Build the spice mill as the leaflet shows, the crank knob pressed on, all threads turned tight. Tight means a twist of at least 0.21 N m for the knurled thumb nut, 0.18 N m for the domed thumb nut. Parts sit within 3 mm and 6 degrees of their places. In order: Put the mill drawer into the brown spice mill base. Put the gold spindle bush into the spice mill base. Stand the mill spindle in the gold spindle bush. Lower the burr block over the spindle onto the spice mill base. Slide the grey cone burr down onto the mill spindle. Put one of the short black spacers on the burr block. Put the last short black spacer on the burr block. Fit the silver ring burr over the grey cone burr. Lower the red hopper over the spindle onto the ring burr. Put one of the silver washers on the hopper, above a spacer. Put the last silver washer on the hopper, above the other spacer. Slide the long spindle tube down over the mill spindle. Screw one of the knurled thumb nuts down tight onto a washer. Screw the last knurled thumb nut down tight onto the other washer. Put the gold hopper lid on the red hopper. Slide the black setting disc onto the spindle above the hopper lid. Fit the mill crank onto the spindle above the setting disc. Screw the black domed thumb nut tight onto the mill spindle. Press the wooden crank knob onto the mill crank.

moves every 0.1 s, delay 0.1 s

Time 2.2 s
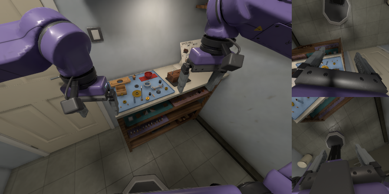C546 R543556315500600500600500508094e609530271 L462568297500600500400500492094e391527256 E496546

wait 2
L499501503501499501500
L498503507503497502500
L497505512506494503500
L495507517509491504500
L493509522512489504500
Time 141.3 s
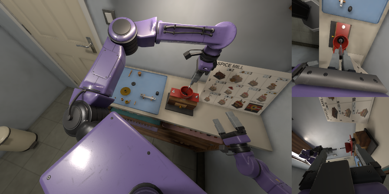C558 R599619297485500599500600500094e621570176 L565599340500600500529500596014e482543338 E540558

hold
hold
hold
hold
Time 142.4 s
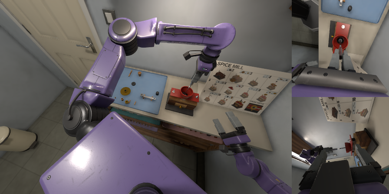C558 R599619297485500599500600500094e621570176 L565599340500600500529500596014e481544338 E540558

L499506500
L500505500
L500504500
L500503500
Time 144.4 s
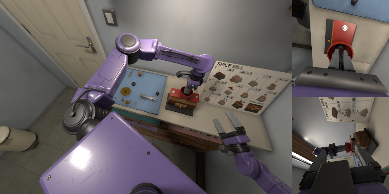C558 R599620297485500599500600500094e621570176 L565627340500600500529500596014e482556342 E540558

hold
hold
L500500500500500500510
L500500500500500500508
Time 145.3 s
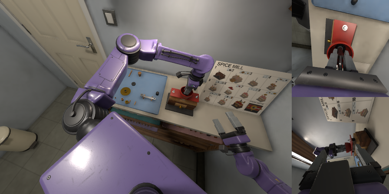C558 R599620297485500599500600500094e621570176 L565627340500600500529500596022e483557342 E540558

L500470500
L500457499e498481496
L500447500e499477494
L499443500e497476493
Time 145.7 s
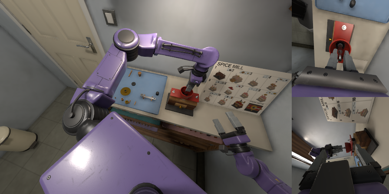C558 R599620297485500599500600500094e621570176 L565617340500600500529500596022e482552341 E540558

L497445501500499501500e496475492
L492451501500497501500e492478494
L478468503500494500500
L462487506500490500500
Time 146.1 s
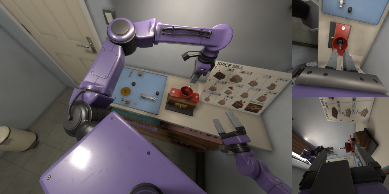C558 R599619297485500599500600500094e621570176 L562597341500600500526500597022e478542339 E540558

L444508509500486500500
L433521512500482500500e436505513
L427529512499481501500e430513511
L426532512499480501500e429517506
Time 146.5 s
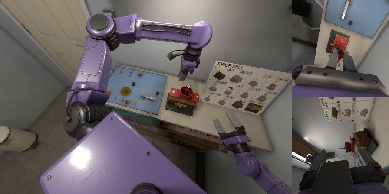C558 R599620297485500599500600500094e621570176 L545601344500600501510499599022e464541342 E540558

L426532511499480501500e428521500
L426532511500480501504e428525495
L425532511500480500500e429532489
L425532511500480500504
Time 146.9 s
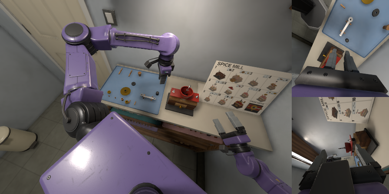C558 R599619297485500599500600500094e621570176 L520611348500600500487500599026e439548343 E540558

L425532512499480501500
L426532512499480501504
L426532511499480501500
L426532511500480501504
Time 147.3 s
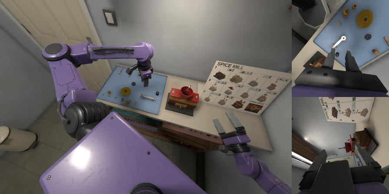C558 R599619297485500599500600500094e621570176 L495622352501600500464501593034e416561335 E540558

L426532511500480501500
L425533511500480501503
L425533512500479501500
L425532512500479501500
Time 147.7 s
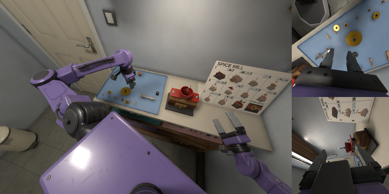C558 R599619297485500599500600500094e621570176 L470632356501600500443501582041e398579318 E540558

L425532512500480501500
L425532511500480502500
L426531511500481502500
L430530510500481502500
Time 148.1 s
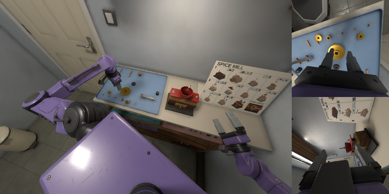C558 R599619297485500599500600500094e621570176 L445643360501600500426501567041e390591298 E540558

L444524508500485501500
L460517506501489501500e500511482
L478509504
L489504502
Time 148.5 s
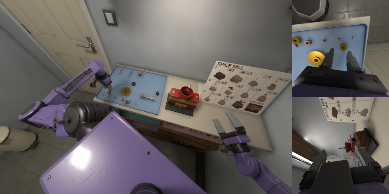C558 R599619297485500599500600500094e621570176 L428650362501600500415501553041e389595288 E540558

hold
hold
hold
hold
L500504500
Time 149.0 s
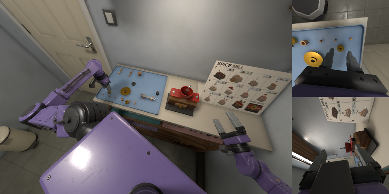C558 R599619297485500599500600500094e621570176 L426651362500600500415500552041e389596286 E540558

L500509499
L500518499
L499523499
L499525499e504509499
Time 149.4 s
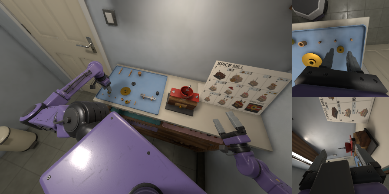C558 R599619297485500599500600500094e621570176 L426656362500600500415500552041e390598286 E540558

L499523500e504509499
L500516500e503507499
L500510500500500500500e502504500
hold
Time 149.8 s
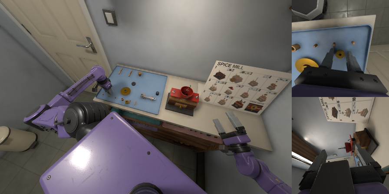C558 R599619297485500599500600500094e621570176 L425662362500600500415500553041e391600286 E540558

L500502499500500500460
hold
L500500500
L500500500
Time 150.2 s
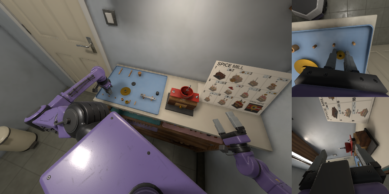C558 R599619297485500599500600500094e621570176 L425663362500600500415500553026e391600286 E540558

L500499500
L501494500
L504487499500499500500
L516478497500497500500
L529471495500494500500e497488511
L547468492500491500500e498485520
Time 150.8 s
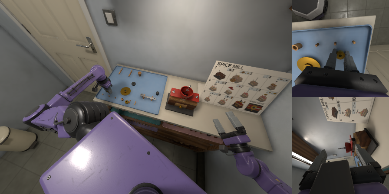C558 R599619297485500599500600500094e621570176 L427659362500600500414500551026e390599286 E540558

L559469490499489500500e500481530
L567471488499488500500e503477540
L569472487499487500500
L570472487500487499500
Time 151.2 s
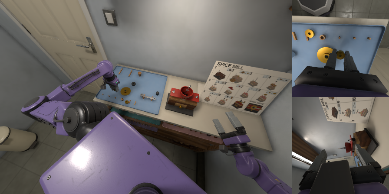C558 R599619297485500599500600500094e621570176 L445649359500600500409500541026e390593296 E540558

L571472487500487499500
L571472487500487499500
L571472487500486499500
L571472487500486499500
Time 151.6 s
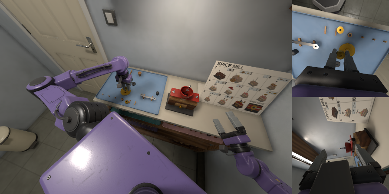C558 R599619297485500599500600500094e621570176 L472638354499600500403499524026e399578319 E540558

L571472487500486499500
L571471488500487499500
L571471488500487499500
L572471488500487499500
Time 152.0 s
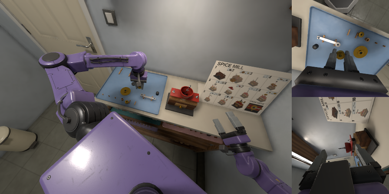C558 R599619297486500599500600500094e621570176 L493630350499600500401499510026e411566332 E540558

L572471488500486499500
L572471488500486499500
L572470488500486499500e569466509
L572470488500487498500
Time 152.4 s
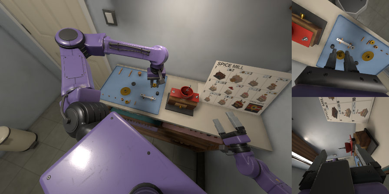C558 R599619297486500599500600500094e621570176 L516620346499600500400499494026e435550342 E540558

L572471487500487498500
L572471488500487498500
L572470488500487499500e568481486
L572470488501487499500e567486481
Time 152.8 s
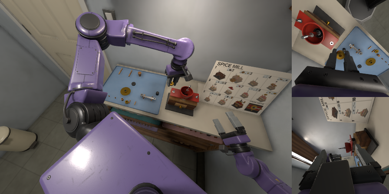C558 R599619297485500599500600500094e621570176 L541611342499600500402499479026e459540341 E540558

L572471488501487499500e567491477
L571471488501486499500e567495472
L569473488500487498500
L561482490500489498500
